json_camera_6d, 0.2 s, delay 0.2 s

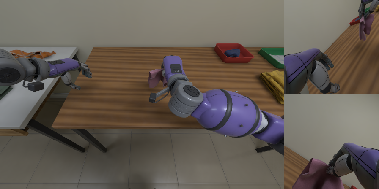R 96 -108 473, 0 -10 99, 0 -99 -10, 0, tips 18 42 125, 21 55 127, 6 51 126, -12 45 120. L -247 -56 463, 11 45 89, -48 81 -35, 49, tips 15 -15 124, 21 -79 125, 4 -79 125, -13 -79 121. Base. Head 0 52. Camera 506, 0 -62 -78
{"right": {"position": [0.096, -0.108, 0.473], "rotation": [-1.000, 0.001, -0.003, -0.001, -0.995, -0.104], "gripper": 0.000, "thumb": [0.018, 0.042, 0.125], "index": [0.021, 0.055, 0.127], "middle": [0.006, 0.051, 0.126], "ring": [-0.012, 0.045, 0.120]}, "left": {"position": [-0.247, -0.056, 0.463], "rotation": [0.872, 0.385, -0.302, -0.477, 0.807, -0.348], "gripper": 0.049, "thumb": [0.015, -0.015, 0.124], "index": [0.021, -0.079, 0.125], "middle": [0.004, -0.079, 0.125], "ring": [-0.013, -0.079, 0.121]}, "base": [0.000, 0.000, 0.000], "head": [0.000, 0.902]}

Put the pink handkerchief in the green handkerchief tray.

{"right": {"position": [0.135, -0.144, 0.484], "rotation": [-1.000, -0.006, 0.002, 0.006, -0.995, -0.104], "gripper": 0.000, "thumb": [0.020, 0.078, 0.105], "index": [0.019, 0.028, 0.114], "middle": [0.005, 0.040, 0.119], "ring": [-0.012, 0.044, 0.120]}, "left": {"position": [-0.247, -0.056, 0.463], "rotation": [0.872, 0.385, -0.302, -0.477, 0.807, -0.349], "gripper": 0.049, "thumb": [0.015, -0.014, 0.124], "index": [0.021, -0.078, 0.125], "middle": [0.004, -0.079, 0.125], "ring": [-0.013, -0.079, 0.121]}, "base": [0.000, 0.000, 0.000], "head": [-0.002, 0.902]}
